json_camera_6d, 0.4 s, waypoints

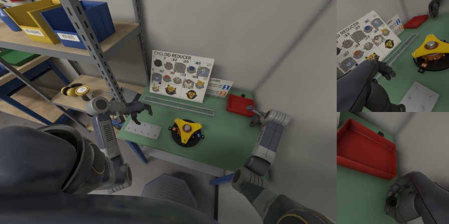R 533 74 709, 0 59 81, 67 -60 43, 16, tips 16 31 124, 24 61 125, 6 63 126, -10 40 61, -21 40 55. L -130 32 614, 26 59 77, -70 66 -28, 64, tips 15 -7 124, 24 -86 126, 6 -86 125, -10 -40 66, -22 -39 60. Base. Head 16 54. Camera 643, 0 -59 -81
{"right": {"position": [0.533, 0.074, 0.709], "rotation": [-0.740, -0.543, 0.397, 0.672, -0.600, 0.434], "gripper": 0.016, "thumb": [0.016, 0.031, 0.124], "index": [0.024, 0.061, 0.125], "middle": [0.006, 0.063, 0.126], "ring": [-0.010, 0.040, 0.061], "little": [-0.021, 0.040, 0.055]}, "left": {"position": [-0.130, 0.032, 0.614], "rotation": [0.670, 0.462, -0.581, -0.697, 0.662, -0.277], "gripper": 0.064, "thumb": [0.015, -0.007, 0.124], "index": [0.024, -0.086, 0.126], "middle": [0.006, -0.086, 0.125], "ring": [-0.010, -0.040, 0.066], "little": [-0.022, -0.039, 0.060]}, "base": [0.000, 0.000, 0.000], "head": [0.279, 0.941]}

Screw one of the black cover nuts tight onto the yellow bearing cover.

{"right": {"position": [0.463, 0.058, 0.671], "rotation": [-0.932, -0.291, 0.217, 0.363, -0.754, 0.547], "gripper": 0.001, "thumb": [0.017, 0.052, 0.116], "index": [0.022, 0.051, 0.122], "middle": [0.006, 0.050, 0.120], "ring": [-0.010, 0.041, 0.058], "little": [-0.021, 0.040, 0.052]}, "left": {"position": [-0.131, 0.033, 0.614], "rotation": [0.671, 0.460, -0.581, -0.696, 0.662, -0.280], "gripper": 0.065, "thumb": [0.015, -0.007, 0.124], "index": [0.024, -0.086, 0.126], "middle": [0.006, -0.086, 0.125], "ring": [-0.010, -0.040, 0.065], "little": [-0.021, -0.039, 0.060]}, "base": [0.000, 0.000, 0.000], "head": [0.279, 0.941]}
